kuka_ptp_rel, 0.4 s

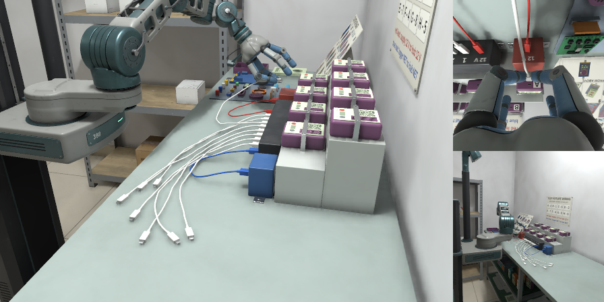R joints -12 -69 58 58 59 38 -11, 539 500 925, 68 -1 -73, 52 70 48, 71, tips 0 -18 156, 18 0 156, 0 72 161, -72 0 162. Torso joints 575. Base. Camera 743 -795 1276, -26 86 -44, 96 28 -1

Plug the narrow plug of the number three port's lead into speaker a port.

PTP_REL {A1 -0.77, A2 1.17, A3 0.36, A4 -0.59, A5 0.24, A6 0.17, A7 -0.25}
GRIP(59.7)
SET_middle({middle_x 0.0, middle_y 1.5, middle_z -0.6})
SET_ring({ring_x -2.4, ring_y 0.0, ring_z -0.6})
